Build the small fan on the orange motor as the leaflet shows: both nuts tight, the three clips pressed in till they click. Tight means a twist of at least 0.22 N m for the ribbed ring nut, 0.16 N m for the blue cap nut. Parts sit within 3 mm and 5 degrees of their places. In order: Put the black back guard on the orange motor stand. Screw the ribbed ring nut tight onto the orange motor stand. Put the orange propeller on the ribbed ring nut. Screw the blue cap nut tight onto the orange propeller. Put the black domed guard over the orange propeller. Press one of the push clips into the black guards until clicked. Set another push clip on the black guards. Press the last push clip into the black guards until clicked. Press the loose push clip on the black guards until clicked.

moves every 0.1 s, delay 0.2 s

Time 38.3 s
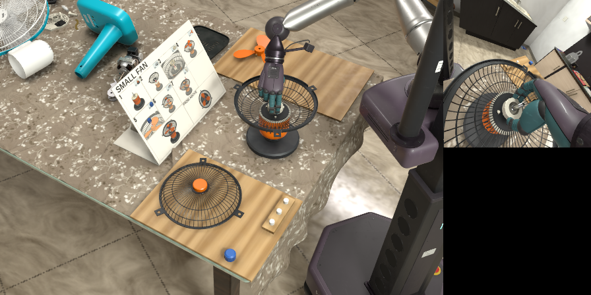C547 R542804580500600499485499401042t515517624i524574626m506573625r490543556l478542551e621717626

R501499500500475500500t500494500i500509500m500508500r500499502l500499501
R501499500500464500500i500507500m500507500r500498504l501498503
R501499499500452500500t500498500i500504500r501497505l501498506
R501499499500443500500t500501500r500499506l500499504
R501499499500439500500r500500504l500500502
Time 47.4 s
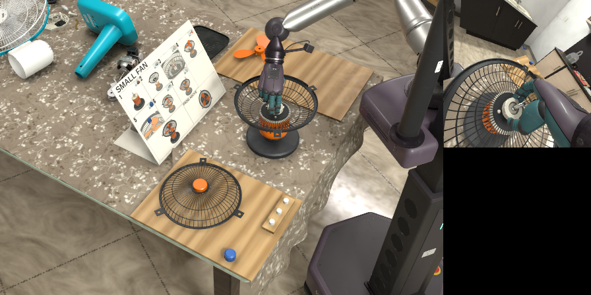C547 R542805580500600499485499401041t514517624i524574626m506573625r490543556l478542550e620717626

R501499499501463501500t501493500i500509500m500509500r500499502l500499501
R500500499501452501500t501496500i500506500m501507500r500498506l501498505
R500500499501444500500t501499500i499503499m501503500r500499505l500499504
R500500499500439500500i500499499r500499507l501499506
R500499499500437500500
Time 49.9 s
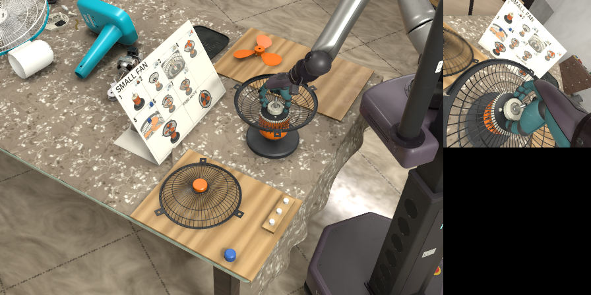C547 R542805580500600500408500540055t515512624i524582625m506582625r490540566l479539559e612691613

R501498501499438501500
R500498501499438500500
R500498501499438500500e474498485
R501499501500437500500
R501499501499437500500
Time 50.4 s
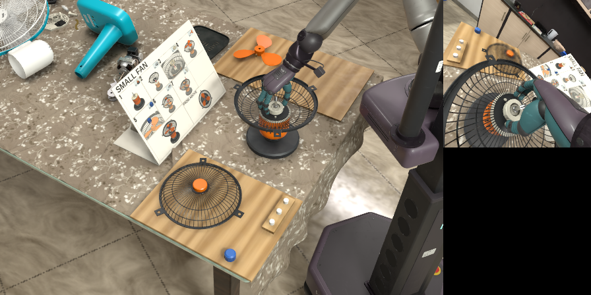C547 R542805579500600500416500445055t515512624i524582625m506582625r490540566l479539559e616683609

R501499501500438500500
R500499501500438499500e462524492
R500499500500439499500
R499499500500447499500
R499499499500459499500
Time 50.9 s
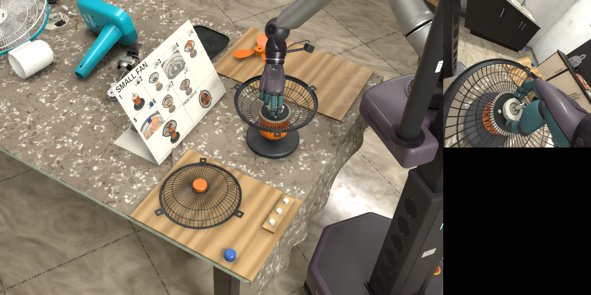C547 R542805580499600500499500400055t515512624i524582625m506582625r490540566l479539559e603689606

R499499500500476499500
R500499499500489500500
hold
hold
hold
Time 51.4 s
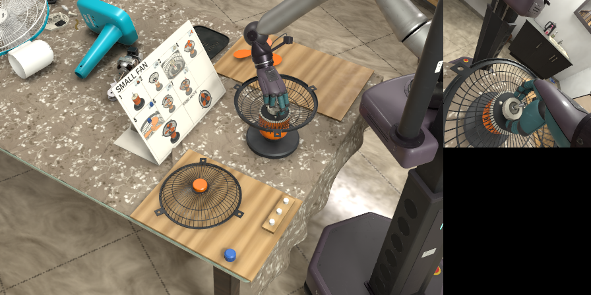C547 R542805580500600500545500411055t515512624i524582625m506582625r490540566l479539559e592695602

R500499499500501500500t500505500i499495500m500495500
hold
R501499499500503500500t500505500i500495500m500495500
R502499500500506500500t500504500i500495500m500495500
R502499500500513500500t500499500m500495500
R501499500500523500500i500501500m500495500
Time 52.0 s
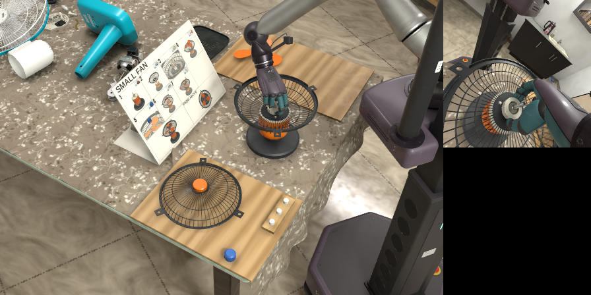C547 R542805580500600500544500410046t515516624i524576625m506576625r490540566l479539559e592695602

R501499500500538500500t501504500i500499500m500499500e520486507
R501499500500552500500t502514498i499495499m500497498r500500498l500500498
R502499500500560500500t502521496i499491499m499493497r500500497l501500497
R502499499500563500500t502522496i499491499m499491497r500500497
R502499499500563500500t503522496i499490499m500490498r500500497l501501497
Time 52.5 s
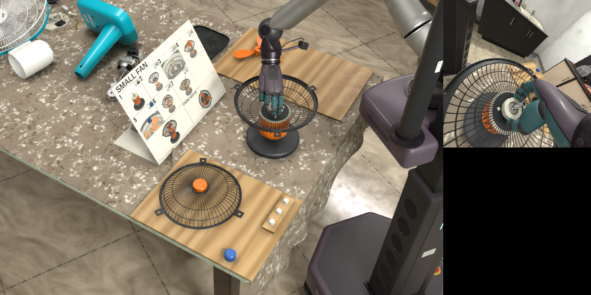C547 R541805580500600500493500400043t514517624i524575625m506574625r490540565l478539558e599691605

R502499499500564501500r500500497
R502499499500564501500r500500497l500500498
R502499498500564501500r500500497l500500498
R502499498500563500500e522517522
R503499498500563500500m499492497r500501497l500501498
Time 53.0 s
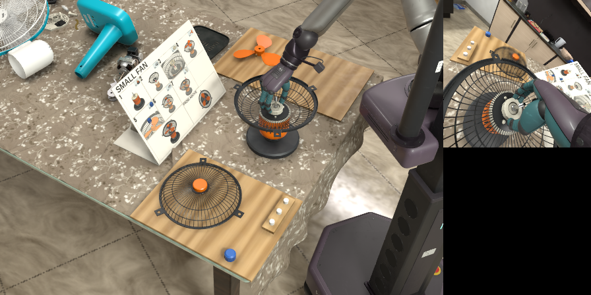C547 R541805580500600500413500451041t513517624i523573625m506572625r490540560l479540554e614683608

R503499497499563500500
R502499497500563500500
R501499497500563500500t505522495r500501499l500501499
R501499497501563500500e449520485
R501499496501564500500
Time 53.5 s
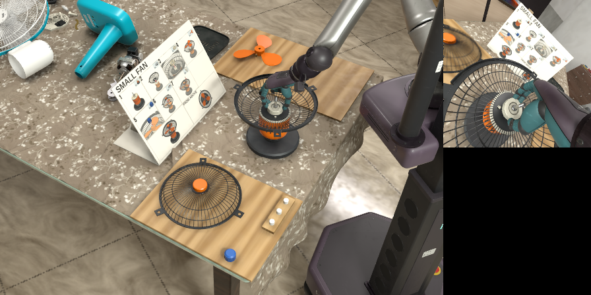C547 R542805581500600499411500545041t513517624i523574626m506573625r490541557l478541552e617692615

R500499496500564500500t506522496r499501499
R500499497500563499500e456525481
R499499497500563499500
R499499497500563499500
R499499497500564500500
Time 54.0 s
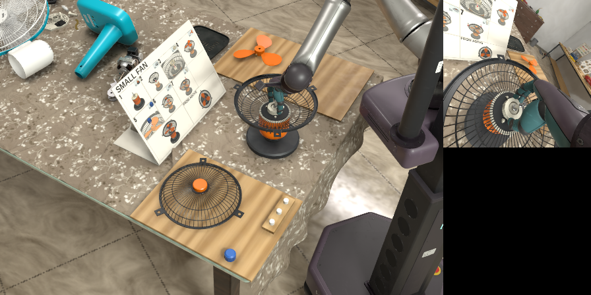C547 R542805580499600499489501599041t513517624i523574626m505573625r490542556l478542551e596701609

R499499497500564500500
R499499498500563499500e486516492
R499499499500563500500
R499499499500563500500
R499499500499564500500
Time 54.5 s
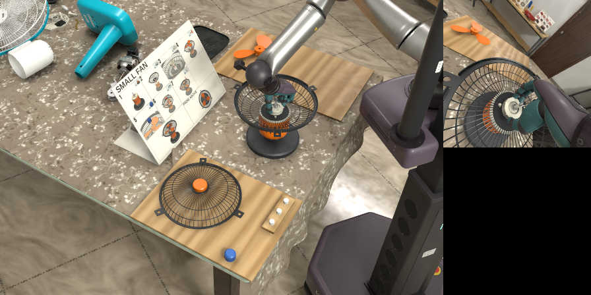C547 R542805580500600500576500564041t514518624i523575626m505574625r490542556l478542551e586711605

R499499500499564500500
R500499500499564500500t502520495i499488497r500501500
R500499500500564500500e526512525
R500499500500564500500
R500499501500564501500
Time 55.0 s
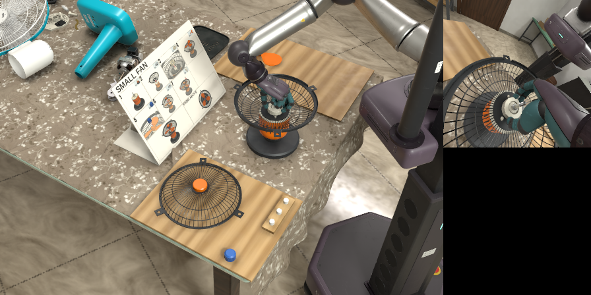C547 R542805579500600500596500472041t515518624i523574625m506573625r490543556l478542551e589717609

R501499500500564501500
R501499500499563501500
R501499500499558500500i499490498e547495523
R500498500499550501500t508521496e544497519
R500498500499540501500t513521497
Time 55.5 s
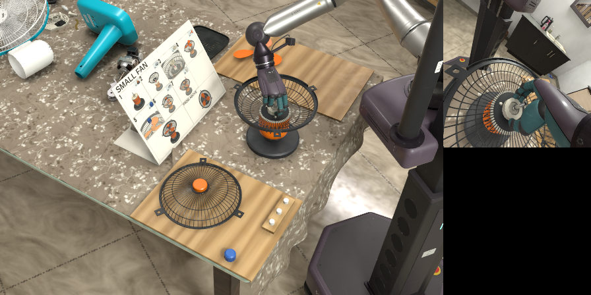C547 R542806580500600500531500405041t509517624i524573625m506573625r490543556l478542551e606718620

R501498500500530501500e528499510
R502499500500518501500t515520496m500491498
R502499499
Rt517520496i497490498
hold
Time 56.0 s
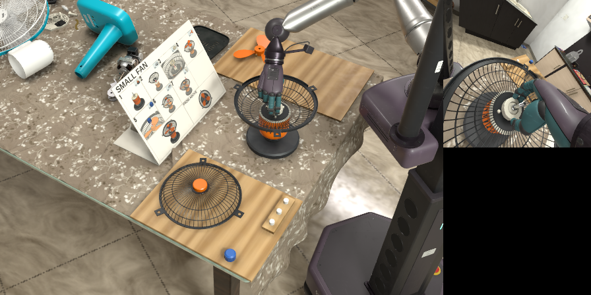C547 R541805580500600500484500401039t507519623i525573625m506573625r490543556l478542551e620717626

Rt519520496i497489498
R503499499500503500500
R503499499500509500500
R503499499500516500500
R503500499499518500500
R504500499499516499500
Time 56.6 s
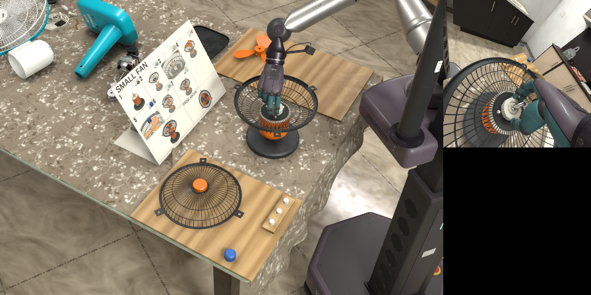C547 R541805580500600500477500403038t507520623i525574625m506572625r490543556l478542551e622716626

hold
hold
R505501498500502500500t516516497i498490498m500495498
R505502498t513509499i499494499m500498499
Rt501502500i501500500r500499502l501499501
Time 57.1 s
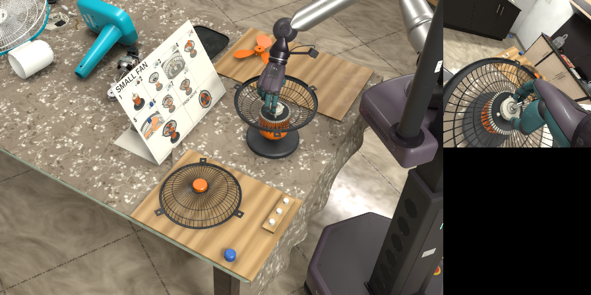C547 R541804580500600500462500408033t512523623i523572625m506569625r490543556l478542551e625713626

Rt499503500
Rt499499500i501505501m500502500l500500501
R503504499t500491501i501511501m501509501r500500504l501499505
Rt500485501i501515501m501514501r500499504l500499504
R502503499t501484501i501516501
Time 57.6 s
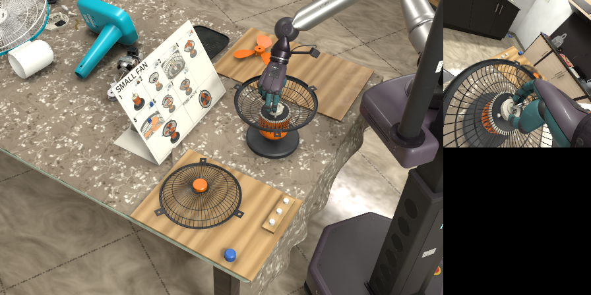C547 R541804580500600500461500408031t515524623i523569624m506571624r490542558l478541553e625712626

R502499500t501482501r500500502l500500502
R502494501t502482501i500502500r500500502
R501484500t501493500r500500502l500500502e506498501
R501476499t500502500r500500502e510499502
R501470500e511495501
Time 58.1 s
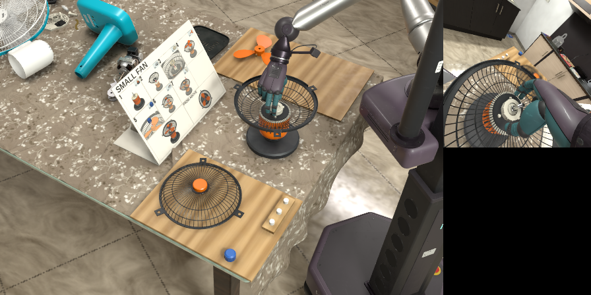C547 R542803580500600500461500408065t515505624i524585625m507584625r490541563l478540557e625712626

R501466500r500499501l501500501e509489499
R501467500t500502500r500499501
R501472499l501499501
R502483499
hold
